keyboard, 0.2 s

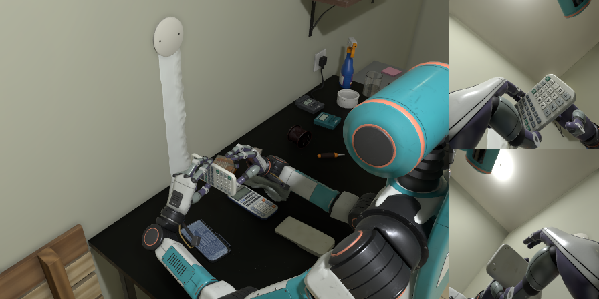R 13 764 949, -76 1 -65, 0 -100 0, 91, tips 15 -6 122, 24 100 120, 6 101 123, -8 31 77, -18 32 68. L -56 766 943, 57 0 82, 0 100 0, 71, tips 15 -4 123, 24 -90 123, 6 -89 123, -8 -29 65, -17 -31 57. Camera 959, -1 59 81, 100 1 0

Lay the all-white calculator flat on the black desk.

R> d21 f5 w11 i3 l3 x1 little 0 1 2 L> d1 f8 s4 k4 j4 x15
